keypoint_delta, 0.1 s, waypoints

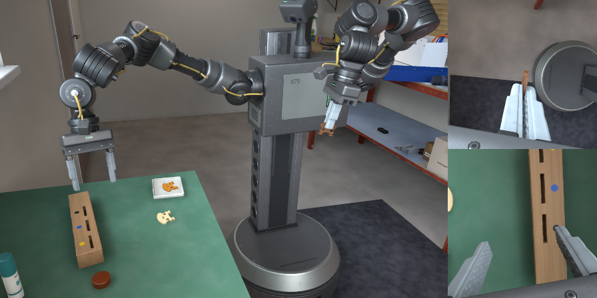R -302 413 711, 15 95 -28, -82 -4 -58, 75. L 295 318 879, -19 98 1, -12 -3 99, 3. Camera 518, 1 41 91, 100 -2 0

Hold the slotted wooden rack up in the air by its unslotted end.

R448513514496500496488509527 L500497512520502496517501505
